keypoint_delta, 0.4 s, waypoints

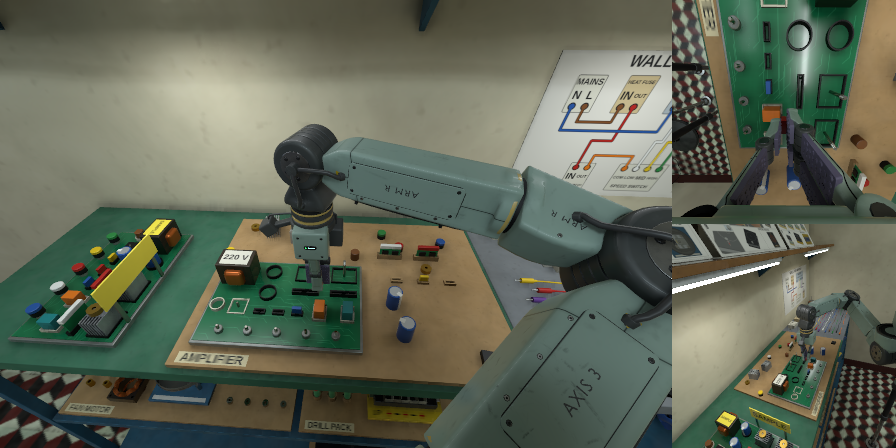R -34 398 341, 1 100 0, 6 -1 100, 6. Base. Head 4 38. Camera 506, 0 62 79, 100 0 0

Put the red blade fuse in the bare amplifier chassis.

R423524481499501507498501495 B500500500
